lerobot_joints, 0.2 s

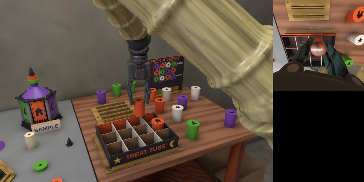R joints 132 -10 -64 120 58 -59 -23, 497 -581 950, 0 0 -100, -92 -39 0, 47. Torso joints 535. Base. Camera 288 124 1302, 27 -87 -40, -96 -29 -1
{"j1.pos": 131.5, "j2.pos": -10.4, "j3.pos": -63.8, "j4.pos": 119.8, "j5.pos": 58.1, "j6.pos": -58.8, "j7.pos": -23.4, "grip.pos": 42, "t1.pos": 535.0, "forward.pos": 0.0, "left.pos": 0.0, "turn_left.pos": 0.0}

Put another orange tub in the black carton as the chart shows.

{"j1.pos": 129.8, "j2.pos": -14.5, "j3.pos": -62.6, "j4.pos": 118.9, "j5.pos": 60.2, "j6.pos": -61.2, "j7.pos": -10.9, "grip.pos": 37, "t1.pos": 535.1, "forward.pos": 0.1, "left.pos": 0.0, "turn_left.pos": 0.0}
